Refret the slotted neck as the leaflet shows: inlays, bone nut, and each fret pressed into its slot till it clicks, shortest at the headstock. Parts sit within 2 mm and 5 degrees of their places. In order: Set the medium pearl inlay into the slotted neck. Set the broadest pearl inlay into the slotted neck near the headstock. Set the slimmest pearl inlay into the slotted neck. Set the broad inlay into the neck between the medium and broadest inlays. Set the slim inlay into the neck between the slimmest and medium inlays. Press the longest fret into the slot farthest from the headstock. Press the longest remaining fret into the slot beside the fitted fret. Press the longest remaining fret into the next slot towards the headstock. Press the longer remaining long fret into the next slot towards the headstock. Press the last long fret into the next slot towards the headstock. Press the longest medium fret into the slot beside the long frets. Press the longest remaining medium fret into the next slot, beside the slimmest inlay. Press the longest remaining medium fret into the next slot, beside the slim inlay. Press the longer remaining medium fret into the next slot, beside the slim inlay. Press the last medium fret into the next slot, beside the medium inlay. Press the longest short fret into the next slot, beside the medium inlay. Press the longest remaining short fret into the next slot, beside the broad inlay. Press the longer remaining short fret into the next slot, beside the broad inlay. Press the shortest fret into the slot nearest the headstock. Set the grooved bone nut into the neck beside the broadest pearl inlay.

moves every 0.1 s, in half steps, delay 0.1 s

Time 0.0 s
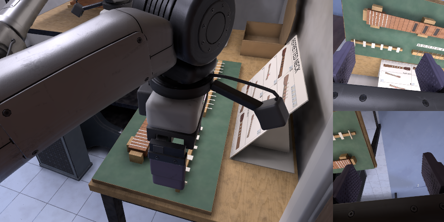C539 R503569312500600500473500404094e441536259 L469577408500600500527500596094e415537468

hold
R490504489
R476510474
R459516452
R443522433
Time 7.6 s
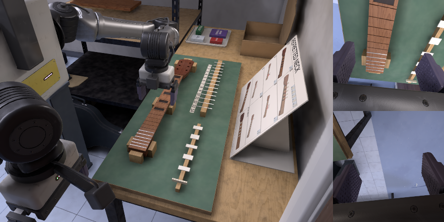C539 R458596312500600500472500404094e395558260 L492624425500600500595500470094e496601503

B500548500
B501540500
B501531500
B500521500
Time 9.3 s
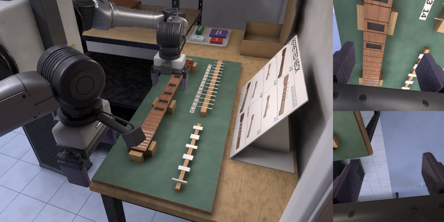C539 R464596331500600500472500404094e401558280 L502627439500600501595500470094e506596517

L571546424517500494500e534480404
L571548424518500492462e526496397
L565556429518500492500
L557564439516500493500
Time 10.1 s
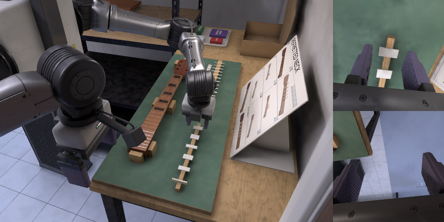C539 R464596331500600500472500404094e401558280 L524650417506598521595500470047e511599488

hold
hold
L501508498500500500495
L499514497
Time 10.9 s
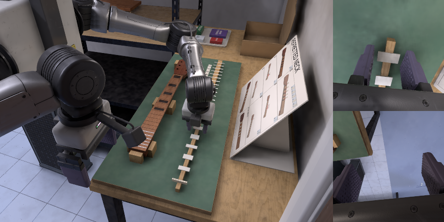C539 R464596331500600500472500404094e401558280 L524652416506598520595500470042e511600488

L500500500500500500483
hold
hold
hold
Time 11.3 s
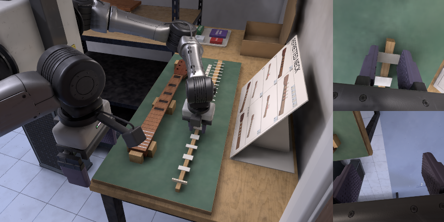C539 R464596331500600500472500404094e401558280 L524652416506598520595500470031e511600488

hold
L500500500500500500493
L500500500500500500504
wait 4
L498476503
L493454512
L477444538495500501500
L459454564488500504500
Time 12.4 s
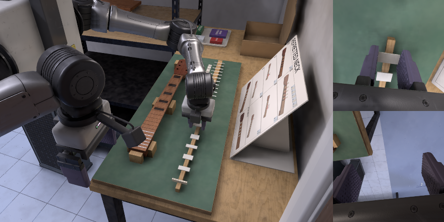C539 R464596331500600500472500404094e401558280 L523646418507598520595500470031e511597492

L448472588487500506500
L444490595487498506500
L442500593487498506500e464498618
L440502592487500506500
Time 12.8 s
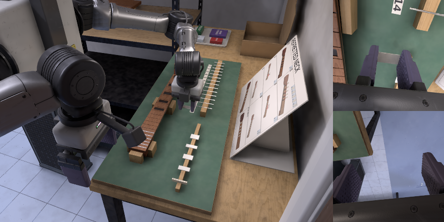C539 R464596331500600500472500404094e401558280 L512641436503599510596500470031e506597516

L441502595487500506500
L444504590488500504500
L456512569492500502500
L472518544
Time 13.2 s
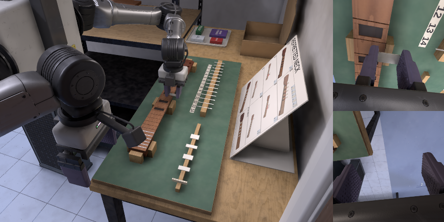C539 R464596332500600500472500404094e401558280 L500642454501600501596500470031e495596537

L489514519
L497506505
hold
hold
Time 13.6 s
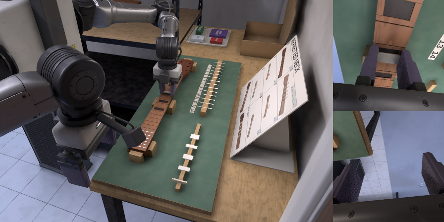C539 R464596331500600500472500404094e401558280 L498644458500600500596500470031e493596540

L500504500
L500510500
L500510500
hold
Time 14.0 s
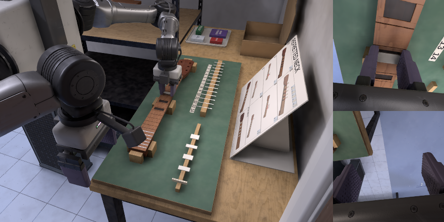C539 R464596331500600500472500404094e401558280 L498645458500600500596500470031e492597540

L501504503
L499504502
L498502503
hold
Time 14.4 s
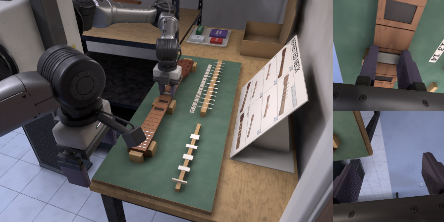C539 R464596331500600500472500404094e401558280 L498645459500600500596500470031e492597540

L501500503
L501500503
L502500504
L502500504
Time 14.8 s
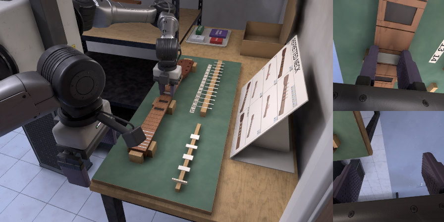C539 R464596331500600500472500404094e401558280 L498645459500600500595500470031e492596541

hold
hold
L501500503500500500510
L501500503500500500507
hold
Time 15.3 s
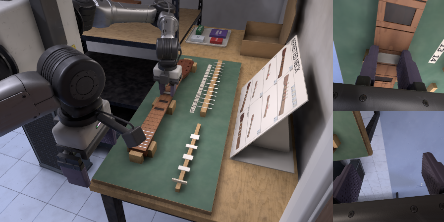C539 R464596331500600500472500404094e401558280 L498645459500600500595500470031e492596541

hold
hold
hold
hold
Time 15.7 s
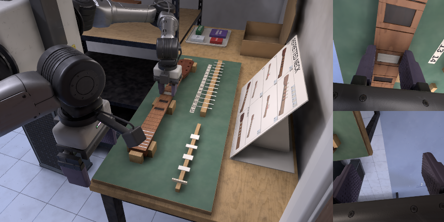C539 R464596331500600500472500404094e401558280 L498645460500600500595500470038e491596541

L501494498
L501488498
L500486500
L498486499
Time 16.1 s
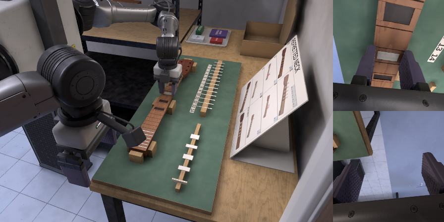C539 R464596331500600500472500404094e401558280 L498644460500600500595500470038e492596541

hold
L500496500
hold
hold
L508500479500500500509
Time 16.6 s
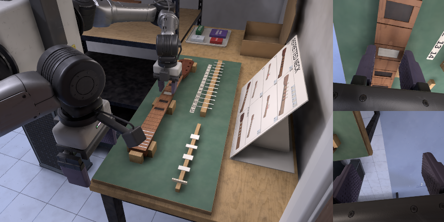C539 R464596331500600500472500404094e401558280 L498642460500600500595500470038e492595541

L518500457
L530498430505500499500
L535498414508500498500
L537498406511500497500e557504389
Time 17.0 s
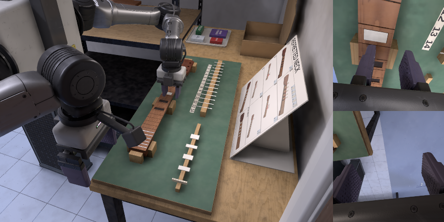C539 R464596331500600500472500404094e401558280 L503642447501600503595500470047e500598527

L537498406511500497500e549498390
L538498404512500496500
L537498406510500494500
L537498406510502494500
